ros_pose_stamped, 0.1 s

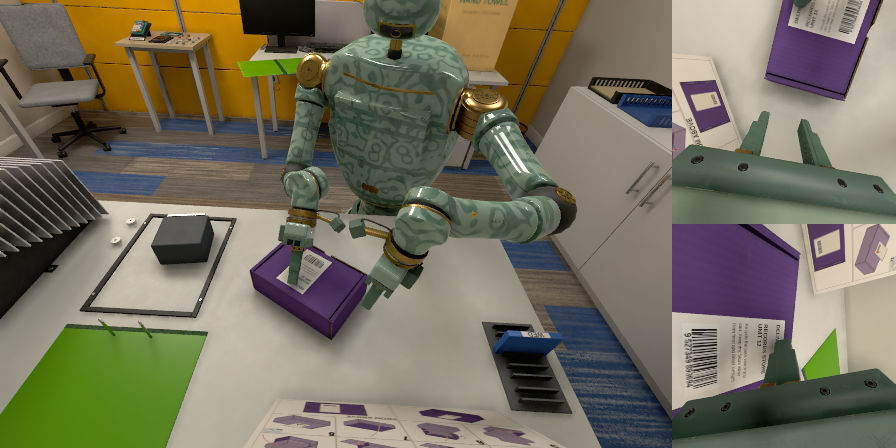R 612 26 851, 67 24 -70, 65 26 71, 0. L 596 208 912, 13 -23 -97, -99 1 -13, 40. Base. Camera 936 306 1409, -64 -35 -68, -51 86 4
right_pose: {position: {x: 0.6119, y: 0.0260, z: 0.8514}, orientation: {x: 0.521, y: 0.762, z: 0.312, w: 0.225}}
right_gripper: {position: 0.0000}
left_pose: {position: {x: 0.5957, y: 0.2083, z: 0.9121}, orientation: {x: 0.692, y: -0.710, z: 0.126, w: 0.034}}
left_gripper: {position: 0.0400}
base: {forward: 0.0000, left: 0.0000, turn_left: 0.000}

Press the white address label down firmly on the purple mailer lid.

right_pose: {position: {x: 0.5941, y: 0.0052, z: 0.8936}, orientation: {x: 0.522, y: 0.762, z: 0.311, w: 0.224}}
right_gripper: {position: 0.0400}
left_pose: {position: {x: 0.5959, y: 0.2084, z: 0.9122}, orientation: {x: 0.692, y: -0.710, z: 0.126, w: 0.034}}
base: {forward: 0.0001, left: 0.0000, turn_left: 0.000}
